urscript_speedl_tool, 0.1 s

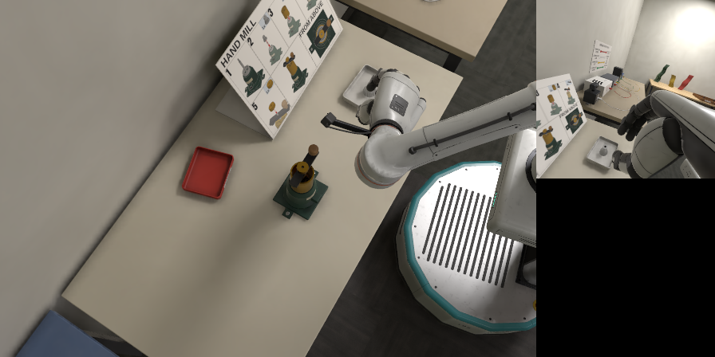R 195 1036 579, -13 89 43, 54 -30 78, 30, tips 22 40 176, 33 92 178, 9 91 177, -14 57 93, -30 56 84. Camera 2119, -3 94 35, 100 3 0

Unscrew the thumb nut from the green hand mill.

speedl(in_tool([0.044, -0.117, -0.010, 0.25, -0.10, -0.55]), a=5)
rq_move(224)
set_thumb([0.014, 0.152, -0.038])
set_index([-0.014, -0.083, -0.014])
set_middle([0.000, -0.077, -0.018])
set_ring([0.001, 0.009, -0.031])
set_little([0.000, 0.000, -0.023])
